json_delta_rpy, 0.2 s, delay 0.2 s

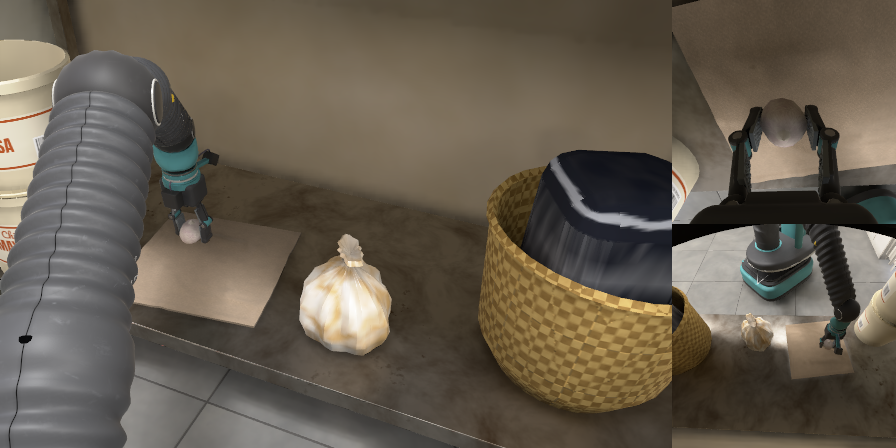R 299 709 212, 8 7 -99, 69 -72 0, 47. Camera 156 -227 870, 36 74 -57, 91 -41 5

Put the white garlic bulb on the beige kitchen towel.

{"arm": {"position": {"x": -0.3, "y": 0.0, "z": -0.8}, "grip": 0.40}}
